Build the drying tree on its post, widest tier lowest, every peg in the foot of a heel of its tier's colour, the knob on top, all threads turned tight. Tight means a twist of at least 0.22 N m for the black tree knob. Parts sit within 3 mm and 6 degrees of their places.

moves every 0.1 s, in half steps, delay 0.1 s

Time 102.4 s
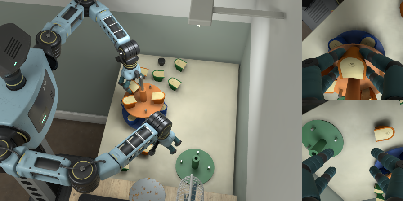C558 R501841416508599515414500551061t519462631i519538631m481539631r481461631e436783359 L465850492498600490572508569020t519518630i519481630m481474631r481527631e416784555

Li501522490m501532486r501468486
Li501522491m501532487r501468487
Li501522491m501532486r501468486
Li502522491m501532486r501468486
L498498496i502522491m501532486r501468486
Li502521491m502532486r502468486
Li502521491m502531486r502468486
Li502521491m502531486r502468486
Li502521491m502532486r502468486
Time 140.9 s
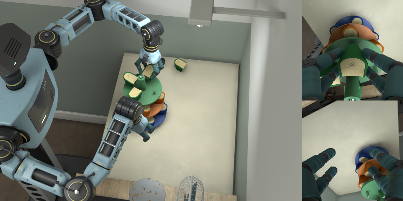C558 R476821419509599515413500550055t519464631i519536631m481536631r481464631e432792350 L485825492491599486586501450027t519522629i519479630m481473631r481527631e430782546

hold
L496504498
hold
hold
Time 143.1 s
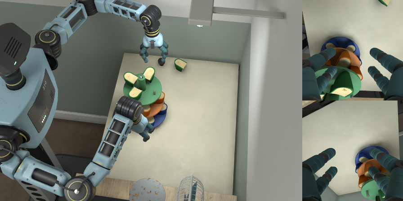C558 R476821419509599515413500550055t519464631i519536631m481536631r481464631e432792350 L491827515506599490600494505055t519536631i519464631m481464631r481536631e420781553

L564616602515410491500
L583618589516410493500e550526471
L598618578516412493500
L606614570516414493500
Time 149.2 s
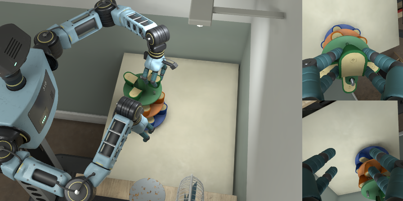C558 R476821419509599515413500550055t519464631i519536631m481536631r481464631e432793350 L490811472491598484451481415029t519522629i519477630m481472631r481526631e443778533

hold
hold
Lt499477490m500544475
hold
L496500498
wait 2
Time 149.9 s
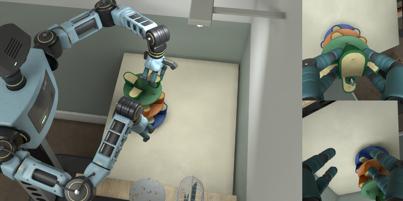C558 R476821419509599515413500550055t519464631i519536631m481536631r481464631e432793350 L490811472491598484452481415029t518523629i519477630m481473631r481526631e443778533

hold
L496512498
L496528498502498498500
L496542496504496496500
L494548496504496496500
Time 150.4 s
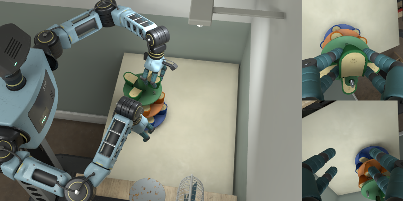C558 R476821419509599515413500550055t519464631i519536631m481536631r481464631e432793350 L490813472491598484452481414029t518523629i519478630m481473631r481525630e443779534

L496542496
L496534498
L496532498e498502504
L496534500e498504502
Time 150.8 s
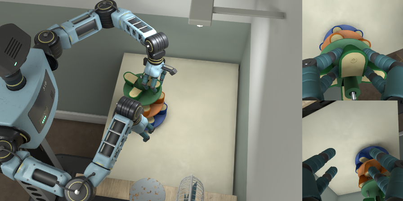C558 R476821419509599515413500550055t519464631i519536631m481536631r481464631e432793350 L490820472493599485453484413029t518523629i519478630m481473631r481525630e442781534

L496534500
L496534500
L498524500
L498514498
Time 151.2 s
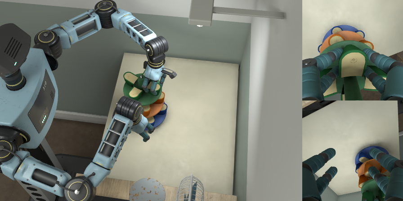C558 R476821419509599515413500550055t519464631i519536631m481536631r481464631e432792350 L490825472493599485453484413029t518523629i519478630m481473631r481525630e442782535

hold
hold
hold
L498498502500494500500
L500498504500486500500
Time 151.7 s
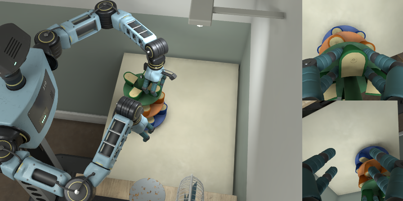C558 R476821419509599515413500550055t519464631i519536631m481536631r481464631e432792350 L490827472493599485453484413029t518523629i519478630m481473631r481525630e442782535

L501498510500476500500
L503498512500470498500
L505498516500464500500i500537480
L505498518500462500500
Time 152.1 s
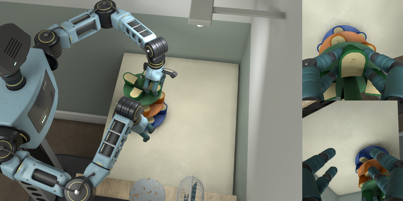C558 R476821419509599515413500550055t519464631i519536631m481536631r481464631e432792350 L491827473495599485464484408029t518523629i519478630m481473631r481525630e440782537

L503498518500462500500
L501498518502462500500
L499498516502468500500
L499498512502474500500
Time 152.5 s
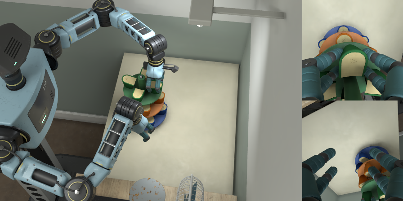C558 R476821419509599515413500550055t519464631i519536631m481536631r481464631e432792350 L492827476498599484481484403029t518523629i519478630m481473631r481525630e439782538

L498498506500484500500
L498498502
hold
L498498500
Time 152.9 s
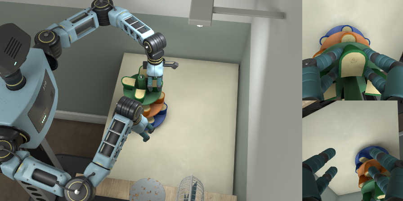C558 R476821419509599515413500550055t519464631i519536631m481536631r481464631e432792350 L492827477499599484492484402029t518523629i519478630m481473631r481525630e438782540

hold
hold
Lt500488496i500520492m500525491r500478492
L498496500t500501500i500501500m500499500r500501500
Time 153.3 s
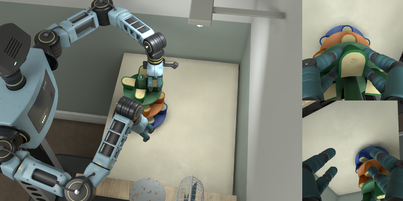C558 R476821419509599515413500550055t519464631i519536631m481536631r481464631e432792350 L492827478499599484492484402029t518523629i519478630m481473631r481525630e438782540

Lt500502500i500498500m500498500r500502500
L496494498t500504500i500496500m500496500r500504500
L496480498t500510501i500488500m500491500r500510500
L496464500500496498500t500514501i500484500m500488499r500512500
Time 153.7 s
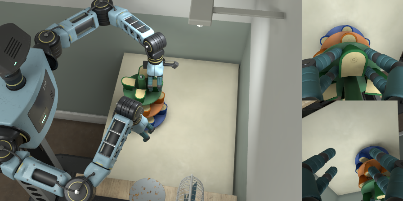C558 R476821419509599515413500550055t519464631i519536631m481536631r481464631e432792350 L492827478499599484492484402035t518526630i519475631m481470631r481528630e438782540

L500442504502486498500t500510501i500488500m500492499r500509500
L501430512502470500500i500494501m500497500
L507438524504442500500i500499500m500501500r500501500
L510458539506414502500
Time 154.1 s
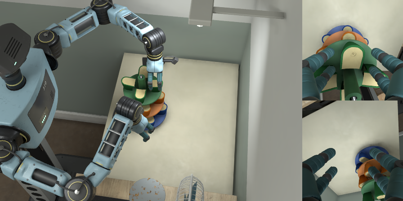C558 R476821419509599515413500550055t519464631i519536631m481536631r481464631e432792350 L492820478501599484498484401061t518538631i519462631m481460631r481538630e438780540

L515480551508392502500
L517492557508378502500
L519498561508372504500
L519502561508368504500e492492508
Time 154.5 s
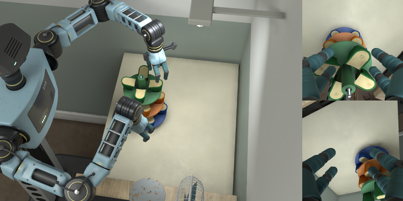C558 R476821419509599515413500550055t519464631i519536631m481536631r481464631e432792350 L495815485506599489546488412060t518539631i519462631m481461631r481538630e436778542

L517506561506366506500
L513512559506366506500
L509520559504366508500
L503528558502366508500
